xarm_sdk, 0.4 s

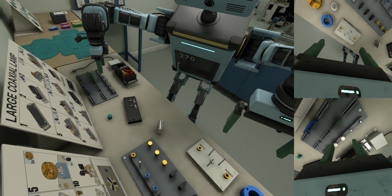R 486 -374 939, -1 0 -100, -81 -59 1, 57. L 617 273 1049, 0 0 -100, 0 -100 0, 110. Base. Camera 912 133 1349, -63 -34 -70, -52 85 6
right.set_servo_cartesian([485.5, -374.3, 938.7, 179.7, 0.2, -53.6])
right.set_gripper_position(438)
left.set_servo_cartesian([617.2, 273.4, 1048.9, -179.7, -0.1, 0.1])
left.set_gripper_position(850)
base.move(0.0, 0.0, 0.0)

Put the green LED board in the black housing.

right.set_servo_cartesian([523.5, -404.4, 931.8, 179.6, -0.2, -28.0])
left.set_servo_cartesian([617.4, 273.4, 1048.7, -179.7, -0.1, 0.1])
base.move(-0.1, 0.0, 0.0)
